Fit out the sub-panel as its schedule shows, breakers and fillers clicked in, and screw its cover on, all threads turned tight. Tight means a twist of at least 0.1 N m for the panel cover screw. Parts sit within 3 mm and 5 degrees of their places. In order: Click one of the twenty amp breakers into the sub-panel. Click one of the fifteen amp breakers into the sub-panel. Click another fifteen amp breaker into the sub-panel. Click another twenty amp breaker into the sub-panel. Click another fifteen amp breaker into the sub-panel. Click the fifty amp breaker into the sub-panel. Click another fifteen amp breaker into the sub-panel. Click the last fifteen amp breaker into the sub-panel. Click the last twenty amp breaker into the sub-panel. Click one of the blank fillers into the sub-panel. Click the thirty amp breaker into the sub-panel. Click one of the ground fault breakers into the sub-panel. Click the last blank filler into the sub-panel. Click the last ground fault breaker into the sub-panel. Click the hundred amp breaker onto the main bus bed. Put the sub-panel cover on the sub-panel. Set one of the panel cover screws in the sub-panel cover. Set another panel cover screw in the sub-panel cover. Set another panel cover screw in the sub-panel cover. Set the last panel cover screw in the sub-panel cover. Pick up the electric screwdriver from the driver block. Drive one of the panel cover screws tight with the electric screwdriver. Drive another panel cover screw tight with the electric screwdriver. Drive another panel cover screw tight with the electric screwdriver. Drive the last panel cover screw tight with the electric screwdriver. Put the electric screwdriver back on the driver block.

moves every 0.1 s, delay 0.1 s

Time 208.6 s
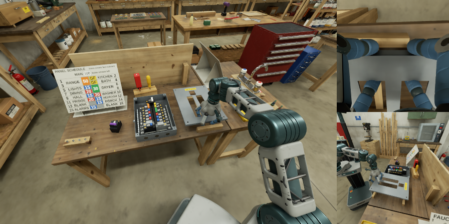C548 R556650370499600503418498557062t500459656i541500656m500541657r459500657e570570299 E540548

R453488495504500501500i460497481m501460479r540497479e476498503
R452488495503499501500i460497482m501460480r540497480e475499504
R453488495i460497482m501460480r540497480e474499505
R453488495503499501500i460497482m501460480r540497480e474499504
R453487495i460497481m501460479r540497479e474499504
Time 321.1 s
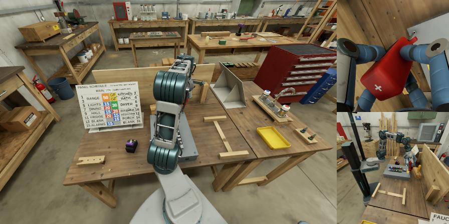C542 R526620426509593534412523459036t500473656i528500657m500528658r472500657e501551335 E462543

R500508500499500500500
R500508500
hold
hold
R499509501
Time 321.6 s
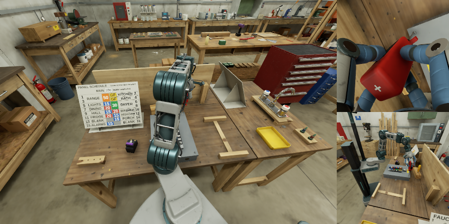C542 R526620426509593535412524459036t500473656i528500657m500528658r472500657e500551335 E462543

hold
hold
hold
R500509500
hold
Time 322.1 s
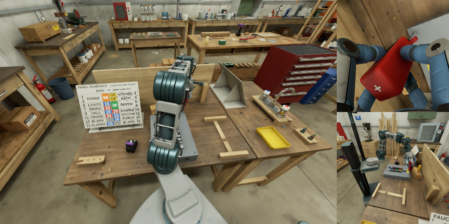C542 R526621426509593534412524459036t500473656i528500657m500528658r472500657e500551336 E462543

hold
hold
hold
hold
R500508501
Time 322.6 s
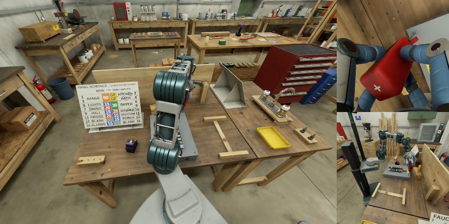C542 R526621426509593534412524459036t500473656i528500657m500528658r472500657e500551336 E462543

hold
R500508500
hold
R500508501
hold
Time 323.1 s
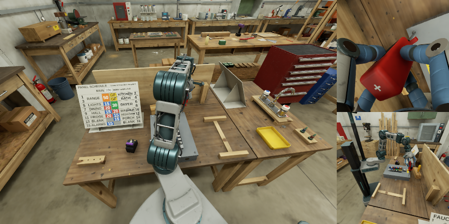C542 R526621426509594534412524459036t500473656i528500657m500528658r472500657e501551336 E462543

R501508500
hold
R499508501
hold
hold
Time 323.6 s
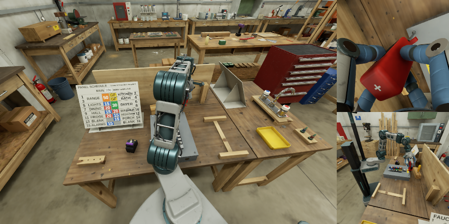C542 R526621426509594534412523459036t500473656i528500657m500528658r472500657e501551336 E462543

R500507501
R500507500
hold
hold
hold
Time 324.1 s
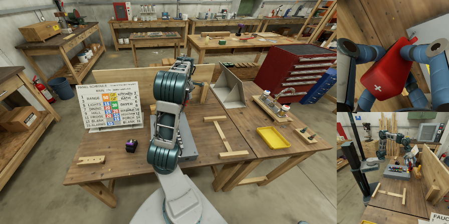C542 R526622426509594534412524459036t500473656i528500657m500528658r472500657e501551336 E462543

hold
hold
hold
hold
hold
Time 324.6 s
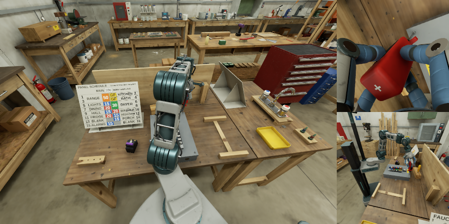C542 R526622426509594534412524458036t500473656i528500657m500528658r472500657e501551336 E462543

hold
hold
hold
hold
hold
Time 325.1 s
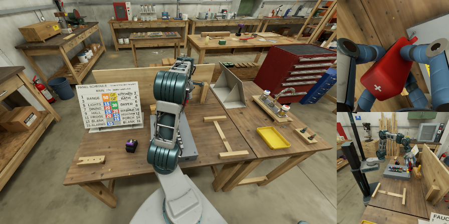C542 R526622426509594534413524457036t500473656i528500657m500528658r472500657e501551336 E462543

hold
R500497500500501500500
R500489500
R500482501500500500500
R499476501
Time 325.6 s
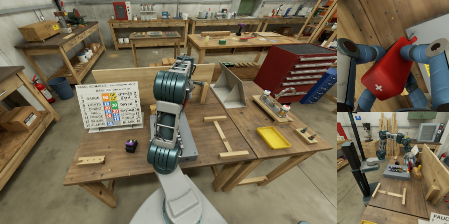C543 R526622425508594533413523457036t500473656i528500657m500528658r472500657e501551335 E462543

R493476499
R485488502500501500500
R469497507500502500500
R454503509
R444505510500502500500
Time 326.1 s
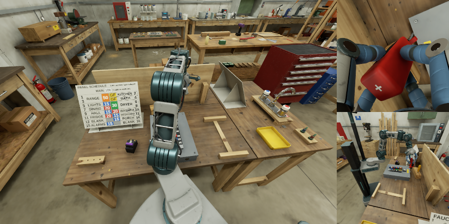C542 R517614428509594534412523459036t500473656i528500657m500528658r472500657e498551335 E462543

R440504510500503500500
R439499510501504500500
R440495513501503500500
R447496524501502500500
R457500533
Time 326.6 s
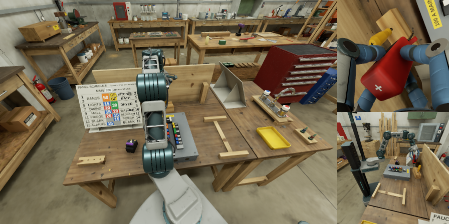C542 R486614435511593534410524463036t500473656i528500657m500528658r472500657e485554340 E462543

R469506532
R480508524501499500500
R491504512
R498500504
hold
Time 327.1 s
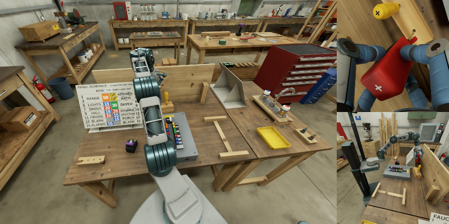C542 R474618447511593534410524463036t500473656i528500657m500528658r472500657e477566356 E462543

hold
hold
hold
R501507501499500500500
R502516503498500500500
R502520503
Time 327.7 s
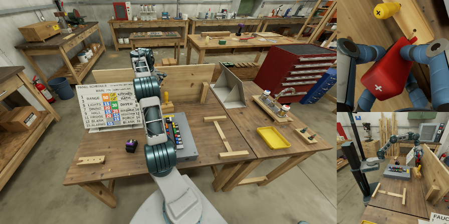C542 R474618447511593534410524463036t500473656i528500657m500528658r472500657e477566356 E462543

R500516501
R499508499
hold
hold
hold
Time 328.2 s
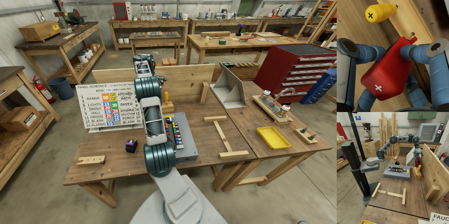C542 R475626448511594533410523463036t500473656i528500657m500528658r472500657e478566356 E462543

hold
hold
R500508500e498502499
R500516500e498502498
R500521499e498501498
R501520499
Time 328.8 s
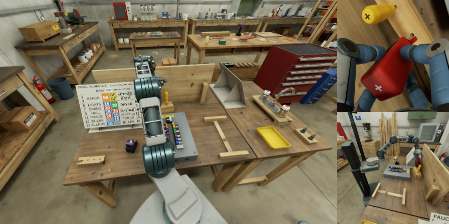C542 R475629448511594533410523463036t500473656i528500657m500528658r472500657e477567356 E462543

R501519499
R500516500
R500509500
hold
hold
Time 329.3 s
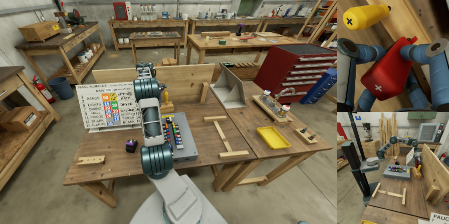C542 R475638448511594533410523463036t500473656i528500657m500528658r472500657e477567356 E462543

hold
R500499500
R500500500t500526486i462500476m500460474r538500476
Rt500509496i486500494m500485494r514500494
Rt500499500i501500500m500501500r499500500
Rt500497500i503500500m500503500r497500500
Rt500496500i505500500m500505500r496500500
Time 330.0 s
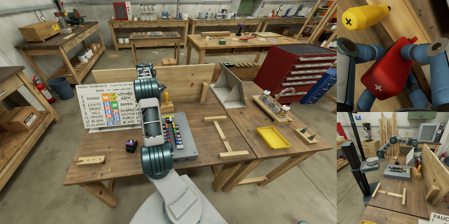C542 R475639448511594533410523463039t500471656i529500657m500530658r471500657e477567356 E462543

Rt500487500i513500500m500514499r487500500
Rt500488501m500512499
Rt500492501i508500500m500508499r492500500
Rm500502500
hold
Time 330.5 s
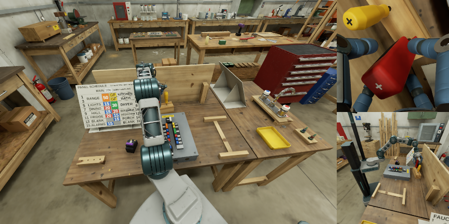C542 R475638448511594533410523463066t500457657i543500657m500543657r458500657e477567356 E462543

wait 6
R500498500
R500488500
R500477500
R500469500
R500468500
